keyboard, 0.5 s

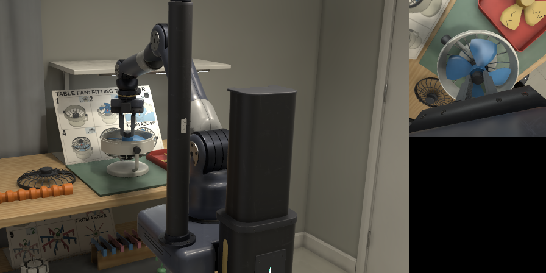R -265 420 1768, 0 100 -1, 100 0 2, 26. Base. Camera 1416, 1 24 97, 100 -3 0

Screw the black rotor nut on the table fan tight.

> d1 f2 e57 l1 x26
